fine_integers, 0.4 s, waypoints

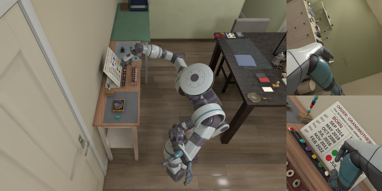R 567 -751 88, 18 -15 -97, 98 12 16, 15, tips 24 33 133, 26 83 135, 9 54 93. L 523 553 419, 77 62 17, 61 -79 11, 119, tips 21 13 152, 30 -130 154, 6 -130 154. Base. Camera 768 845 1434, -16 -63 -76, -97 25 -1
56659,-75139,8848,19343,21625,111,1495,2390,3313,13311,2558,8263,13539,868,5432,9281,52254,55315,41888,-16484,-6838,-20404,11900,2136,1350,15194,2993,-12956,15361,577,-13006,15449,0,0,0

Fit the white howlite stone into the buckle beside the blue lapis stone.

56312,-76460,8840,20501,20868,97,1556,2394,3306,13312,2529,8261,13530,869,5436,9295,52269,55321,41877,-16483,-6844,-20398,11900,2134,1347,15195,2993,-12955,15361,577,-13005,15449,12,13,0
